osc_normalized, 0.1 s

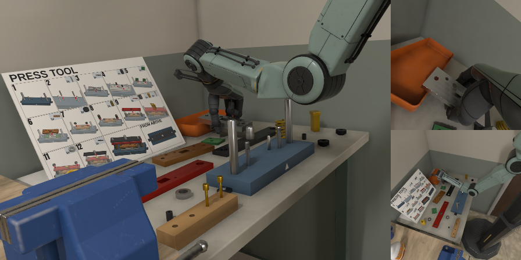R 607 292 32, 5 3 -100, 73 -68 1, 37, tips 19 28 148, 31 87 150, 8 82 149, -14 52 67. Base. Camera -508 382 306, 97 0 -24, -2 -100 -8

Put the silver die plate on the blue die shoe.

[-0.002, -0.002, 0.017, -0.009, 0.010, -0.001, 0.61, 0.000, 0.000, 0.000, 0.000, 0.000, 0.000, 0.000, 0.000, 0.000, 0.000, 0.000, 0.000, 0.000, 0.000, 0.000]
